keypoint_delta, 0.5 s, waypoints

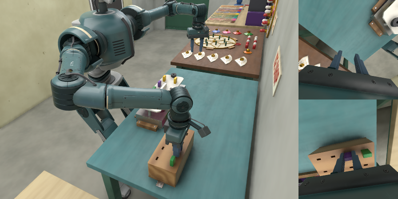R 70 535 469, 0 100 1, -44 1 -90, 22. L 249 433 1118, 0 100 1, -100 0 -4, 38. Base. Camera 627, -3 57 82, 100 5 0

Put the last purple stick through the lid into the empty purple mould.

R502426507496500495500499503
